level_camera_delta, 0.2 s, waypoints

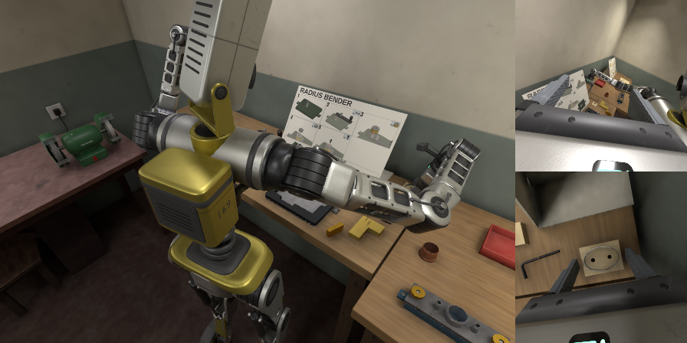R 484 675 719, -31 91 29, 68 0 73, 83. L -71 225 924, 92 7 -39, -38 -13 -92, 110. Base. Camera 702, -4 62 78, 100 6 0

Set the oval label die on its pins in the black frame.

R500507500500500500500 L500500500 B500500500
